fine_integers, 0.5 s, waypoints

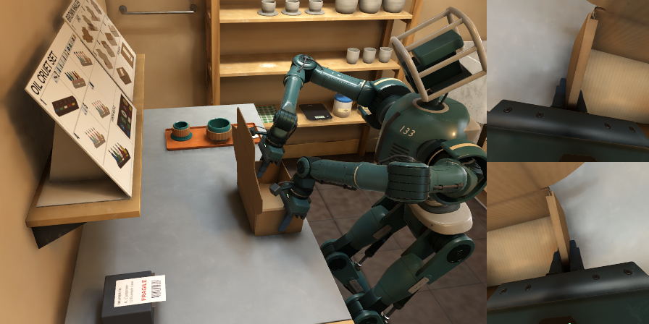R 509 -119 901, 35 1 -94, 4 -100 0, 9. L 491 131 885, 32 1 -95, 5 -100 0, 9. Base. Camera 779 1032 1728, -15 -82 -55, -99 16 3
50914,-11873,90138,-30837,-697,-5633,866,49130,13101,88490,-30949,-733,-5034,888,0,0,0

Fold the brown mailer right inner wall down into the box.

50911,-11924,87676,-30901,-770,-5674,833,49182,13180,88359,-30824,-571,-5422,0,-2,13,2
